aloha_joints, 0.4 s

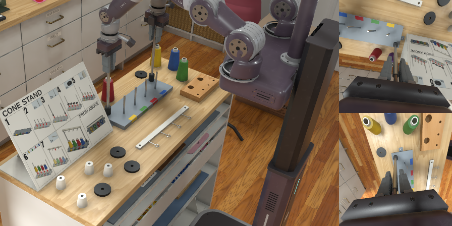R joints -6 54 23 55 0 47 -85, 576 -133 219, 1 0 -100, -100 -2 -1, 22. L joints 1 64 0 72 0 43 0, 578 196 223, 1 0 -100, 0 100 0, 22. Torso joints 968. Base. Camera -371 1495 1188, 37 -72 -59, -85 -51 9
[0.012, 1.117, -0.005, 1.265, -0.004, 0.755, -0.008, 0.24, -0.107, 0.947, 0.409, 0.964, 0.001, 0.812, -1.481, 0.24, 0.968, 0.000, 0.000, 0.000]

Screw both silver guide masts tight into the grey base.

[0.010, 1.118, 0.009, 1.251, -0.012, 0.752, 0.705, 0.24, -0.107, 0.954, 0.404, 0.960, 0.002, 0.817, -2.368, 0.24, 0.968, 0.000, 0.000, 0.000]
